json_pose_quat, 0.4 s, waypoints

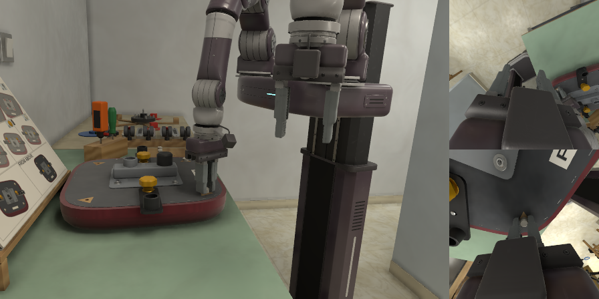R 327 84 878, 0 0 -100, -93 -38 0, 17. L 298 405 1073, 0 0 -100, 70 -71 0, 58. Base. Camera 606 806 1156, -40 -89 -23, -92 40 4
{"right": {"position": [0.327, 0.084, 0.878], "rotation": [0.000, -0.829, 0.559, -0.001], "gripper": 0.017}, "left": {"position": [0.298, 0.405, 1.073], "rotation": [0.002, -0.925, -0.381, -0.001], "gripper": 0.058}, "base": [0.000, 0.000, 0.000]}

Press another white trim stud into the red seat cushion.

{"right": {"position": [0.327, 0.083, 0.872], "gripper": 0.000}, "left": {"position": [0.297, 0.405, 1.073], "rotation": [0.003, -0.925, -0.381, -0.001]}}
